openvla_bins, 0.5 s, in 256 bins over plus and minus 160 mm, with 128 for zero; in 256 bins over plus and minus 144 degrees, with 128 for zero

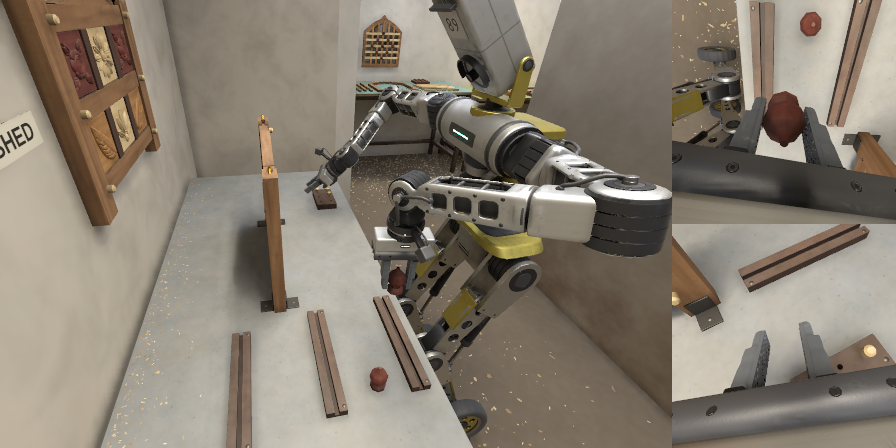R -106 -145 1362, -73 47 50, 13 -63 77, 32. L 124 119 714, -3 85 53, -100 -1 -4, 37. Base. Camera 695, 3 -85 -53

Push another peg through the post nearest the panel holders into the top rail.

174 117 175 120 146 105 74 128 128 128 128 128 128 64 128 128 128
